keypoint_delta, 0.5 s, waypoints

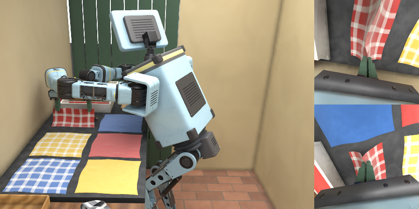R -383 681 1645, 1 100 1, -2 1 -100, 2. L -569 682 1645, 0 100 1, -3 1 -100, 2. Base. Camera 1569, 1 36 93, 100 -3 0

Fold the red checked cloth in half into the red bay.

R515460494499499507499499498 L516459490501500496501500505 B500500500
